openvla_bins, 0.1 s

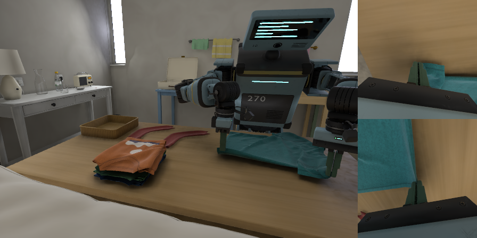R 164 105 757, 0 96 27, -31 25 -92, 2. L 439 152 583, -2 97 23, -79 -15 59, 2. Base. Camera 354, 0 -96 -27

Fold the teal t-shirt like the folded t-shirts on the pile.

128 128 128 128 128 128 8 128 128 128 128 128 128 6 145 128 128
